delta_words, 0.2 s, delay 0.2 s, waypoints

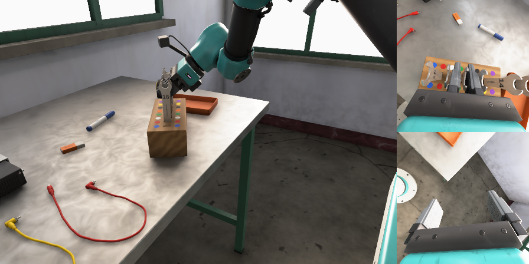R 337 47 992, -51 85 13, -40 -36 84, 94. L -97 244 694, -77 64 -4, -5 0 100, 13. Camera 393, -1 47 88, 100 2 0

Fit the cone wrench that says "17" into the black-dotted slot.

R right 0 L right 39 up 33 away 2 tipaway 0 open 1
